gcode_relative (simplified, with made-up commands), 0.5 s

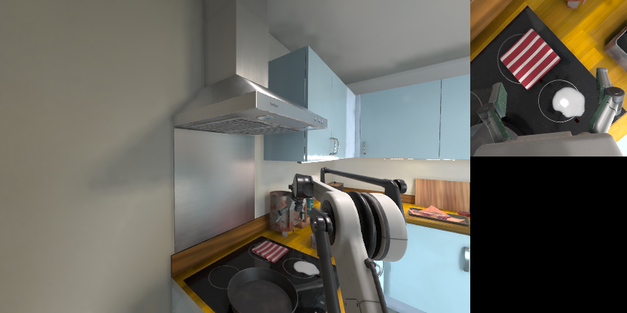R 808 -476 211, 48 -10 -87, -21 -98 0, 126. Base. Camera 63 164 569, 92 -40 -2, -40 -92 0

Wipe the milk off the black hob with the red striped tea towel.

G91 G1 X34.7 Y18.7 Z-50.4 A-0.1 B-0.5 C0.0 S84.9
